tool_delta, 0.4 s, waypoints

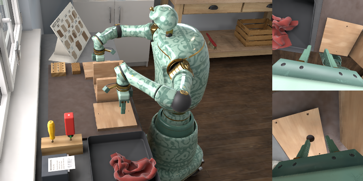R -165 1145 1749, 0 100 -1, 23 -1 -97, 52. L -8 1028 1240, 0 100 0, -17 0 99, 44. Base. Camera 1215, 3 59 80, 100 -6 0

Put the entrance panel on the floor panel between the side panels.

R501502518500499500500 L500500500
